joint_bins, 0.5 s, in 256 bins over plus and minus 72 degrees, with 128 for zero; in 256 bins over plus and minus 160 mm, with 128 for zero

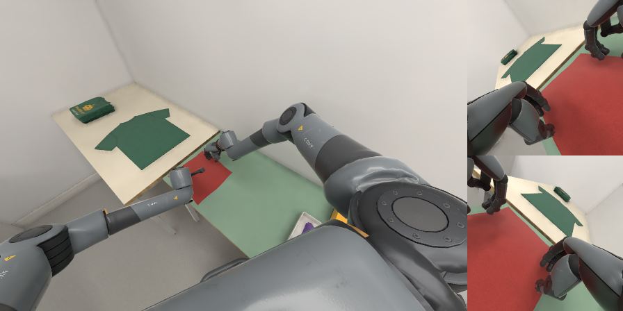R joints 73 34 -122 64 47 -2 64, 667 -116 44, -1 0 -100, 81 59 -1, 25, tips 17 26 123, 25 68 124, 6 67 125, -13 40 67. L joints 49 32 -87 85 16 -68 107, 578 61 46, 0 0 -100, -95 -32 0, 25, tips 17 -26 123, 25 -67 124, 6 -67 124, -13 -40 67. Torso joints 770. Base. Camera 122 -28 739, 59 -23 -78, -36 -93 0

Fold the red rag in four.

127 123 124 120 132 131 128 66 128 128 128 128 128 128 128 128 128 128 128 128 127 124 127 121 127 132 128 67 128 128 128 128 128 128 128 128 128 128 128 128 128 128 128 128
